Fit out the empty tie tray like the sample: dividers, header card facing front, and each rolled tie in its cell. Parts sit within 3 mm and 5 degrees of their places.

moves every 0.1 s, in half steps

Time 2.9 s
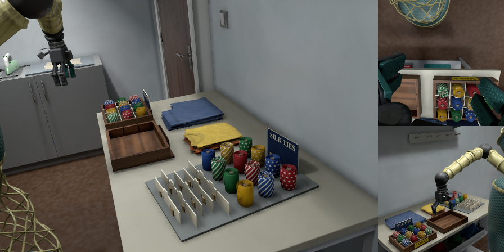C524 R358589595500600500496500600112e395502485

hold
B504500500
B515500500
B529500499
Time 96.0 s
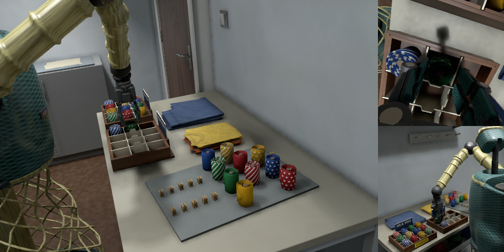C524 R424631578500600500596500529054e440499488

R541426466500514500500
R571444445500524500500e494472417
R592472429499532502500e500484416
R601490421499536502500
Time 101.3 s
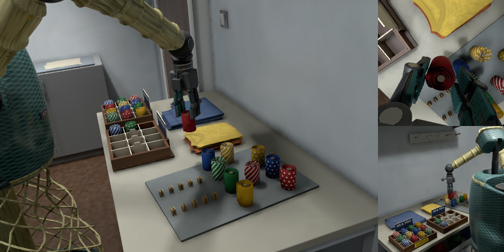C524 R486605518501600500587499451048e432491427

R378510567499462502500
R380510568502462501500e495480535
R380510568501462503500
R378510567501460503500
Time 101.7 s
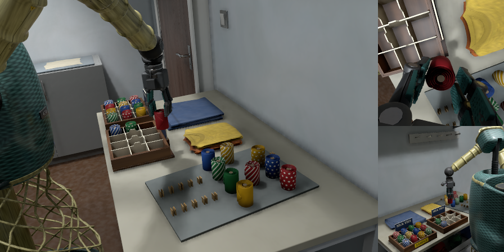C524 R460607531501600500597499477048e430486435

R378510567501460503500
R379512565502462501500
R378512567502462501500e501488568
R382516564501464503500e501490575
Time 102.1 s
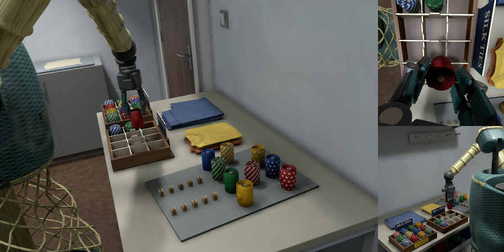C524 R435609545501600500600499505048e430483447

R388518561501466503500
R408522552501470503500
R430524539502478501500
R455524524502486501500
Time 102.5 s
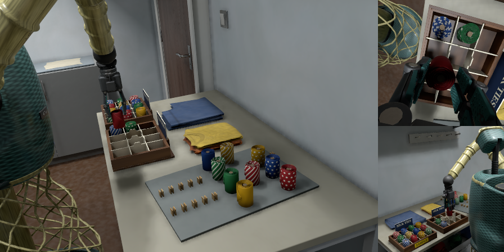C524 R415614556500600499597500526048e431482463

R474522512502492501500
R490516505
R499510502
hold
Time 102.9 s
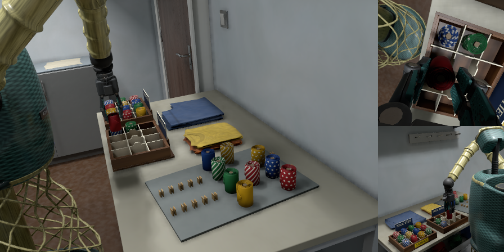C524 R412617557500600500596500530048e432483467

hold
hold
R499514502
R499534502
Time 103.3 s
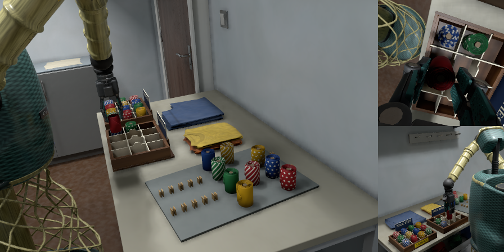C524 R412619557500600500596500529048e432484468

R499552502
R497562501e513520545
R498560499e511520544
R498550499e508520537
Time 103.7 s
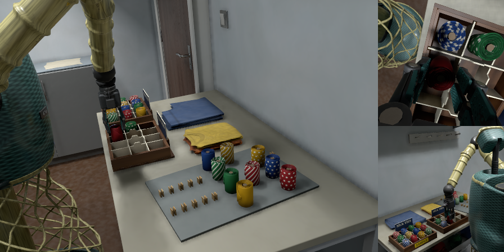C524 R412632557500600500596500529048e435488476

R500536500500500500500e507516527
R500524500
R500512500
R500506500500500500510
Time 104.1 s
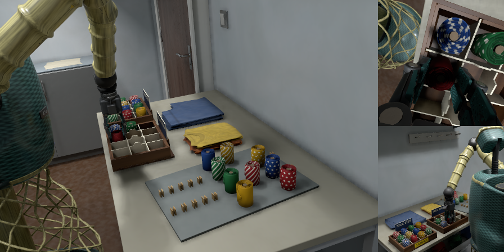C524 R412637557500600500596500529048e437491480

R500502500500500500506
hold
hold
hold
hold
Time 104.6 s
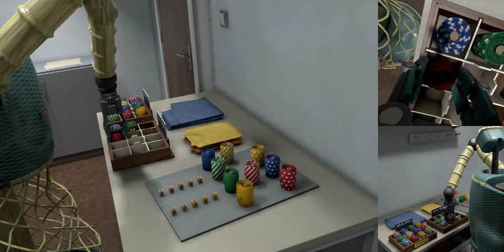C524 R412637557500600500596500529054e437491480

R500482500
R504460498
R521432485500506500500
R544418470500514500500
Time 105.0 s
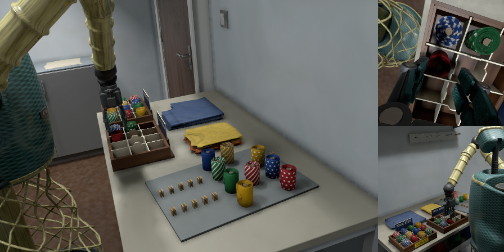C524 R415626555500600500596500527054e435488473

R574430451500522500500
R596456439500528500500
R607480431499532502500e495502408
R610494431497532501508e497508424
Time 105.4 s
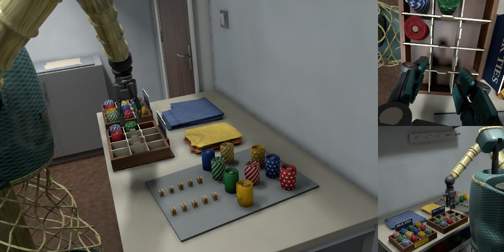C524 R435618542499600500600501506054e433485451

R608500430498532499500e498512429
R608504430498532499500
R609506428498532499500
R611506429499532497500
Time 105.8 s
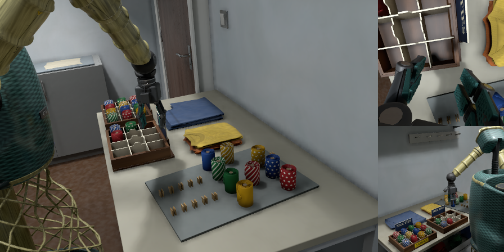C524 R458619527499600500598501483062e434489436

R611504429499534497500
R608504430498534499500
R608506430498532499500e502518469
R608506430499532497500
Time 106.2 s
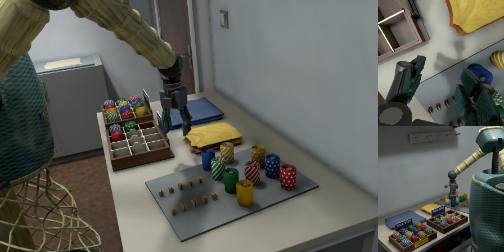C524 R478619514499600500593501462062e434495426

R608504430499532497500
R608504430498532499500
R610506431498532499500
R610506431498532499500
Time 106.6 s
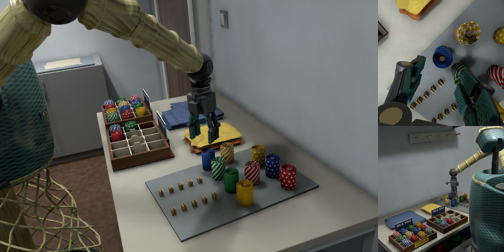C524 R504620497499600500579501439062e436501420

R607506431499532497500
R607506431498532496500
R603510434499532497500e523532509
R594514440498528499500
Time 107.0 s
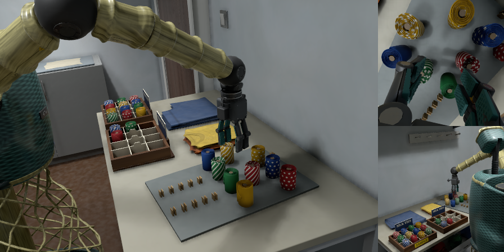C524 R527622482499600500563501422062e441509419

R576518452498522499500
R556520466499516497500
R536520480499512497500
R518520490
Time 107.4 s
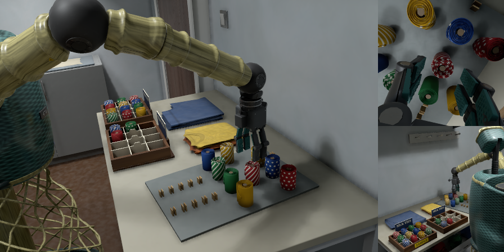C524 R537626476499600500554501416062e445516420

R505514499
R502506501
R499502502
hold
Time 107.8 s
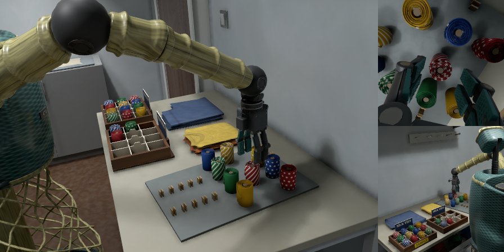C524 R538628475500600500554500416062e446517421

hold
hold
R497510501
R497524501
R497534501
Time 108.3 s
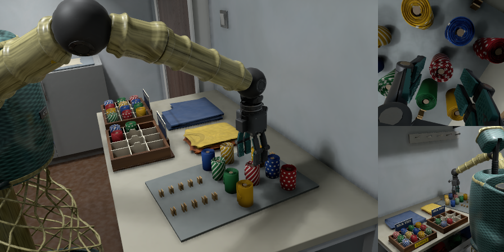C524 R538630475500600500554500416062e446518421

R500534500
R500526500
R500516500
R499508502
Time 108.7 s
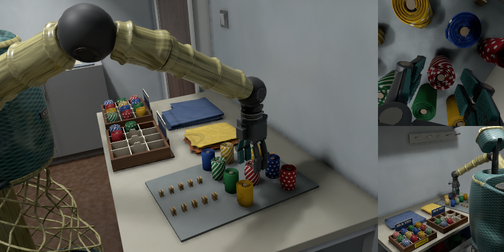C524 R538636475500600500554500416062e447522421

R499504502500502500483
hold
hold
hold
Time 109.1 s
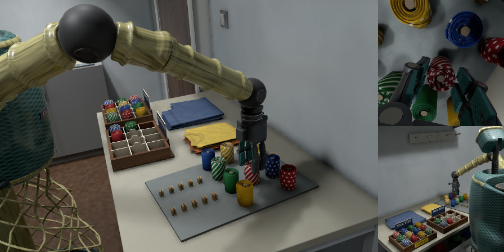C524 R538637475500600500553500415048e448522421

R500496500
R500480500
R496456502
R486424515
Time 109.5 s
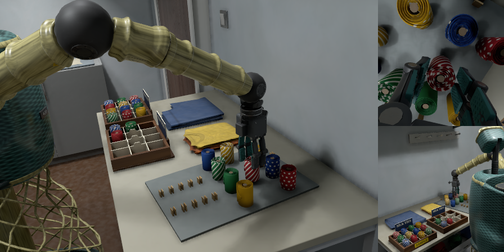C524 R537631476500600500553500415048e446520421

R471400532498502499500e471432506
R451406557500504500500e469426516
R431426580500504500500
R419452591499506502500
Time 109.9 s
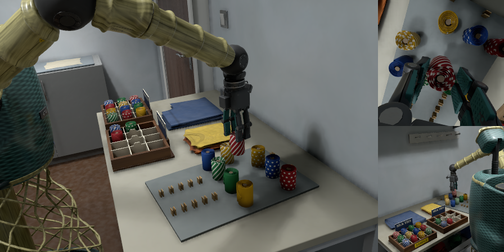C524 R525613489501600500551499414048e440505423

R414468595499506502500
R412480599502506501500
R411484601502506501500e482452550
R410488600502508501500
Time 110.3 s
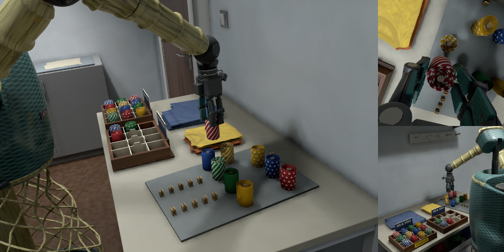C524 R507609509501600499546499411048e436493432

R411488601502508501500
R411488601501506503500
R411488601501506503500
R410488600500506500500e480462572
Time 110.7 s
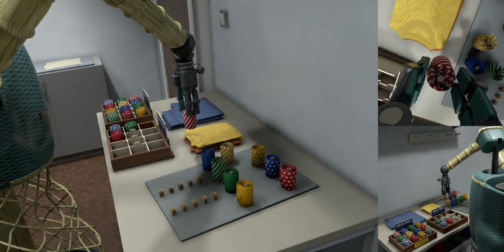C524 R488607530500600499542499409048e432485445

R411486601500506500500e475460576
R410486600502508501500e477466577
R412488599502508501500e476472574
R413490597502506501500e474474578
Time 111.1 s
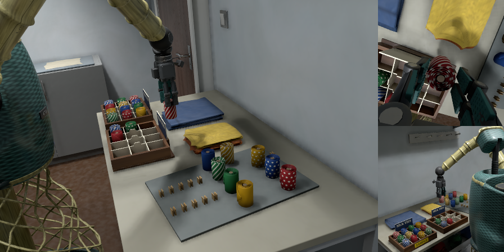C524 R469604551500600499537499407048e427477462

R412490599502506501500
R410494600502506501500
R410502600500506500500
R415520594500506500500e485502582
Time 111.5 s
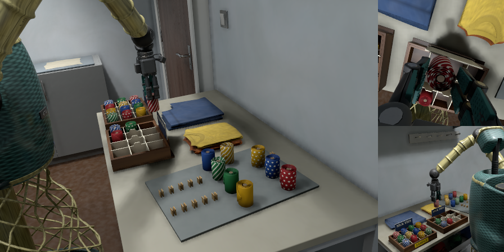C524 R450604572501600499532499405048e420473480

R426536584502506501500e505522569
R448548560e515530553
R470552534502502501500e523536535
R486544515e529534513
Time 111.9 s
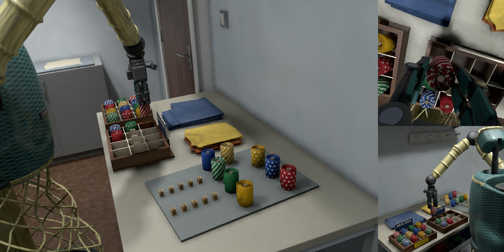C524 R440613583500600499530499405048e422478493

R495532504e527528502
R500518500e515516498
R500508500
R500502500
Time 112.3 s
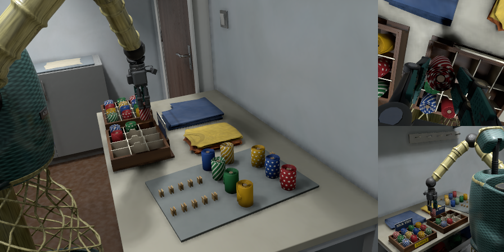C524 R439618584500600500530500405048e426482493

hold
hold
hold
R500514500
R501532498
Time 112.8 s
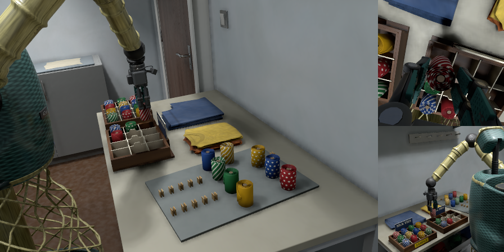C524 R439619583500600499530499405048e426483494

R503552499
R502560501
R498560499
R497550501
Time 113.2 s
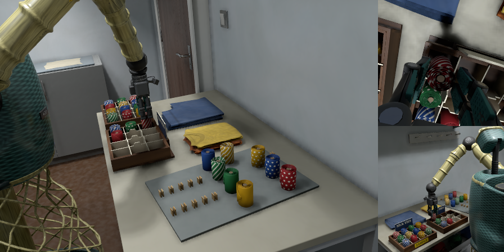C524 R440631583500600499530499405048e430489499

R498536499
R500524500e514518504
R500512500e519518493
R500506500500502500510e516516489
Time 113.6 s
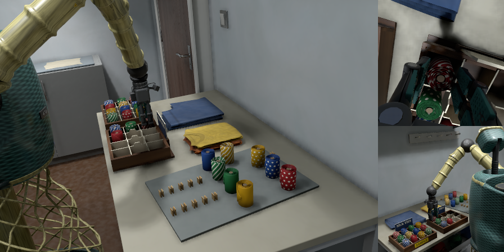C524 R440636583500600499530499405048e433493501

R500502500500500500505
R499502502500500500500
hold
hold
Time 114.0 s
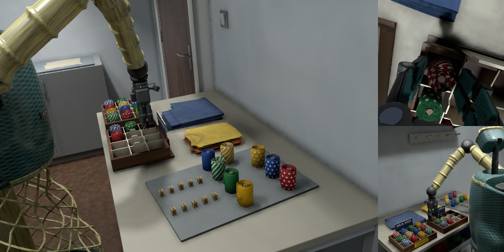C524 R440637584500600499529499404058e434494500

hold
hold
hold
hold
hold
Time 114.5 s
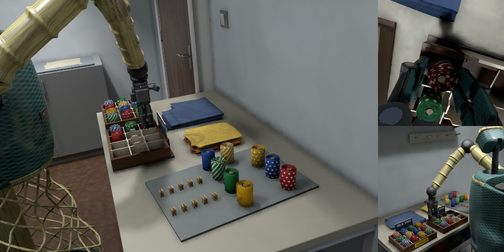C524 R440637583500600499529499404054e434494500

R501480498
R502456497
R515426486
R535408470
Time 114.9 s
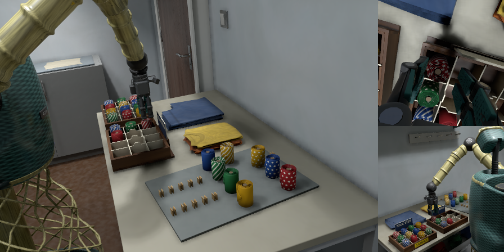C524 R442626582500600499530499404054e432490494

R561420446
R584446427e511488404
R596476415e520504409
R599494413500500500508e523516416
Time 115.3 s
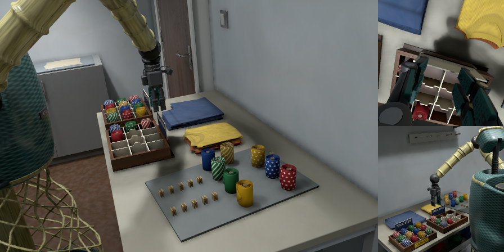C524 R460616566500600500530500404054e435487474

R599506413
R599510413
R598510412
R598510412
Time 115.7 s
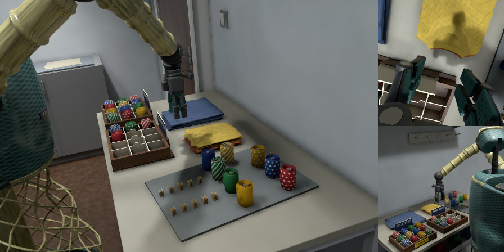C524 R481617547499600501530501405062e440493457

R597510413
R599512413
R598512415e515534453
R597514413
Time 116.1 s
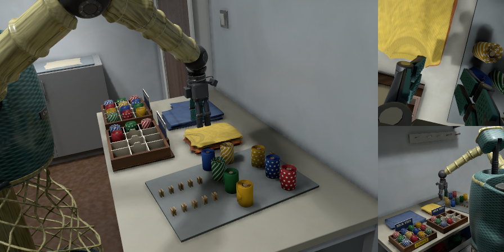C524 R502620528499600501530501405062e443501444

R592516418
R586518423
R572522438
R553524455498500499500
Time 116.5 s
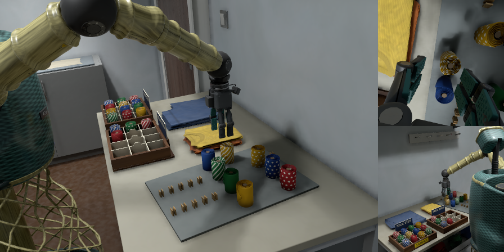C524 R519624513499600501530501405062e447510435

R530522474
R515520486
R508512495
R502506501
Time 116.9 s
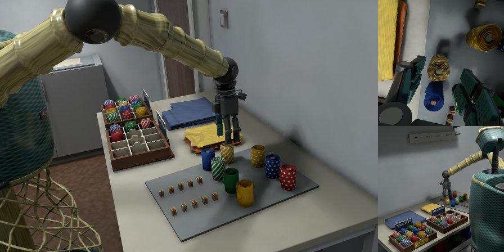C524 R523628510500600500530500405062e448514434

hold
hold
hold
hold
R497512501
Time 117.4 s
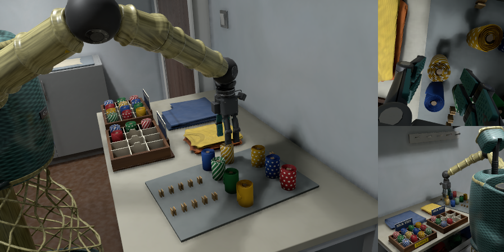C524 R522628510500600500530500405062e448514435

R493524500
R493532500
R496532502
R499528502
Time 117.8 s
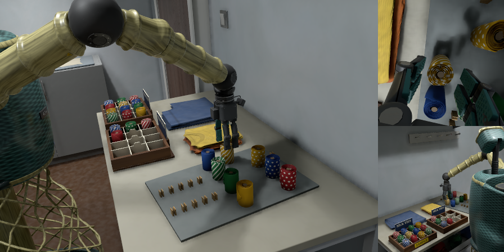C524 R521634510500600500530500405062e450517435

R500518500
R500508500
R498504499500500500483
hold
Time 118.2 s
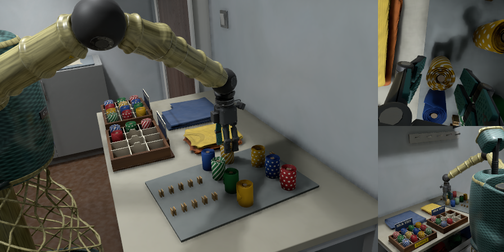C524 R521637510500600500530500405061e450518435

hold
hold
R500496500
R500480500
R498456503
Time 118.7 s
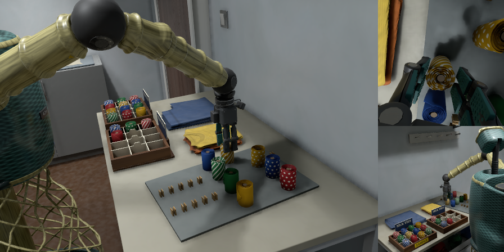C524 R521635510500600500530500405048e450518435

R481422512e477448500
R462398524e466430498
R432402539
R408424552
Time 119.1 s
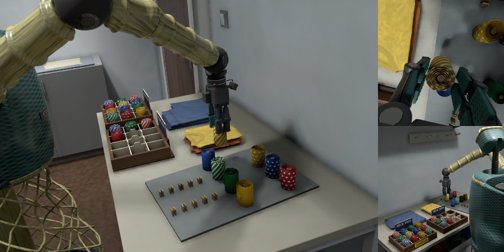C524 R516619514500600500530500404048e443505434

R396448561
R388464566
R383476567
R380480568e470448538
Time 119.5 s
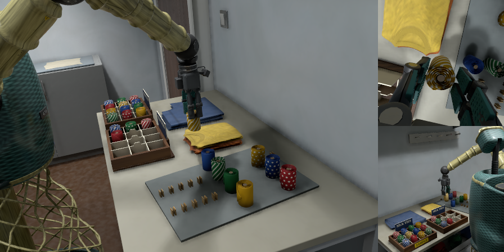C524 R490608528501600500530500405048e436492439

R380482568
R381482569
R381484569
R383486567
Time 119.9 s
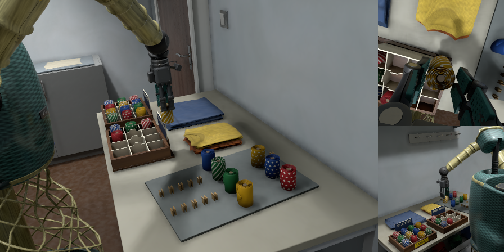C524 R465605542501600499530499405048e430481449

R380490568
R380496568e470464566
R385512566e472470577
R396528561e480482579
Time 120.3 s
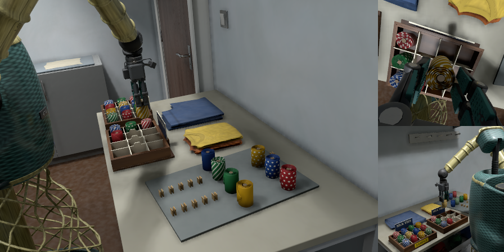C524 R440605556501600499530499405048e423473463

R424544545e493498570
R453552528e504510556
R478548513e511514537
R492536505e510512522
